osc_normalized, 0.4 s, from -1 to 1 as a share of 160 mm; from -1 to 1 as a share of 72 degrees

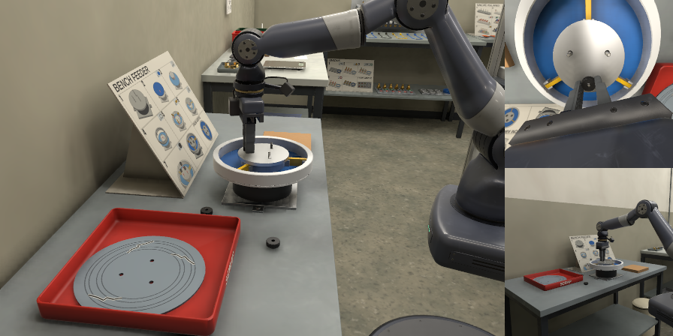R 596 185 116, 0 0 -100, -57 82 0, 24. Camera 216 1001 479, 37 -83 -42, -91 -42 1

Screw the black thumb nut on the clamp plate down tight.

[0.001, 0.002, 0.004, 0.000, 0.000, 0.063, 1.00]
